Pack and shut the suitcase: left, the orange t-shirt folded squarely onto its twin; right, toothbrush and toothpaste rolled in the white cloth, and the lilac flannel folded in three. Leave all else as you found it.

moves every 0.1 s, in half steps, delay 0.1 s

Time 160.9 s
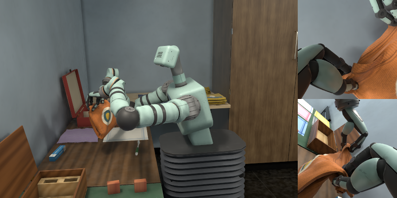C514 R433590606489593466470464412002t518526605i518543606m503539605e467617674 L424590577462592512587540470002t509473605i518459605m503458607e478579495

R483488512502474501500 L513488505502472501500
R484490510500476500500 L511488505500474500500
R485490508500476500500 L511490505499476502500
R487490509502478501500 L513492506501478503500
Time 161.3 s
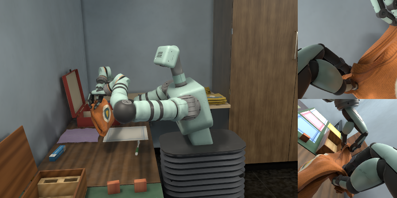C514 R429588608495593465486464408002t519526605i518543606m504538605e465614673 L426589578459591506590541487002t509473605i518459605m503458607e475575499

R487492507502482501500i497475486 L511492505501480503500
R488494505500484500500 L511494505500484500500
R490494506499486502500 L509494504500486500500
R491494504500488500500 L509494504500486500500
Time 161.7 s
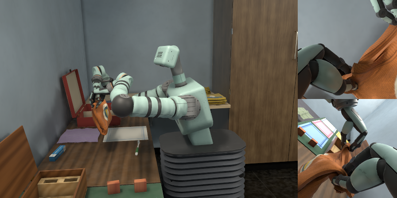C514 R426587609500594465501465406001t519527605i518543606m504538605e463609672 L428588579458591500591542501002t509473605i518459605m503458607e473569506

R494494504502490501500 L507494504499490502500
R499496502 L504496502499494502500
hold
R503496499500500500500
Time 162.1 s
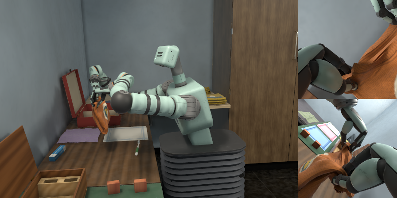C514 R425587610502594465505465406001t520527605i518543606m504538605e462607672 L428587580457590497590543506002t509473605i518459605m503458607e472567508

hold
hold
R502498501
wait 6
B500498500
B500492500
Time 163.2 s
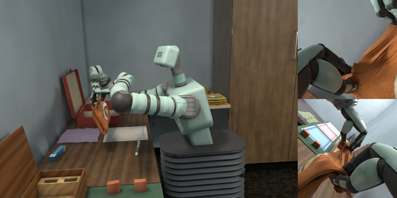C514 R424587610502594465505465406001t520527605i518543606m504538605e462607672 L428587580457590497590543506002t509473605i518459605m503458607e472567508

B500485500
B500477500
B500469500
B500463500
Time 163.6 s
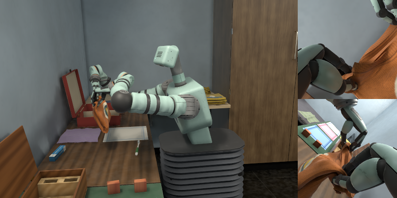C514 R424587617502594466505466406001t520527605i518543606m504538605e462607682 L428587587457590497590543506002t509473605i518459605m503458607e471567518

B501457500
B501451500
B500445500
B500441500
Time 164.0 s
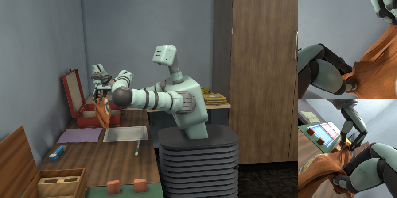C514 R423587634502594466505466406001t520527605i518543606m504538605e461607697 L426587604457590497590543506002t509473605i518459605m503458607e470567533

B501437500
B501434500
B500432500
B500431500
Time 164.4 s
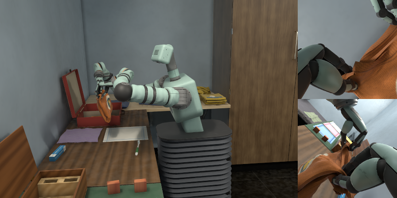C514 R421587666502594465505465406001t520527605i518543606m504538605e458607732 L424587636457590497590543506002t509473605i518459605m503458607e468567569

B500431500
L504496500 B501431500
B501432500
B501434500
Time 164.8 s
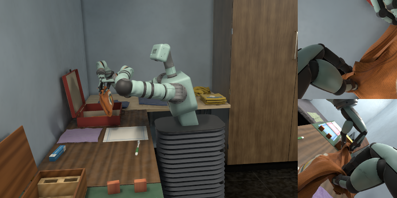C514 R419587697502594465506465406001t520527605i518543606m504538605e456607763 L423587667457590497590543506002t509473605i518459605m503458607e466567599

B500437500
B500441500
B500446500
B500451500
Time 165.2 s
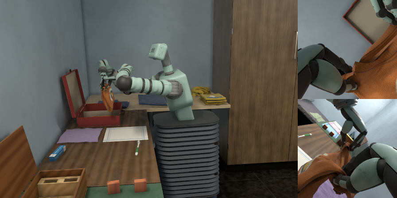C514 R417587722502594465506465406001t520527605i518543606m504538605e455607783 L421587692457590497590543505002t509473605i518459605m503458607e465567620

B500456500
B501462500
B501470500
B500477500
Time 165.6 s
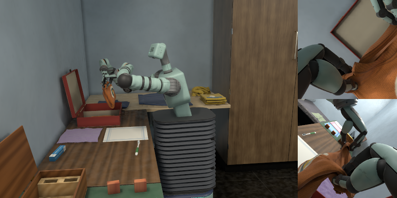C514 R416587742502594465506465406001t520527605i518543606m504538605e454607803 L420587712457590497590543506002t509473605i518459605m503458607e464567640

B500484500
B500492500
hold
hold
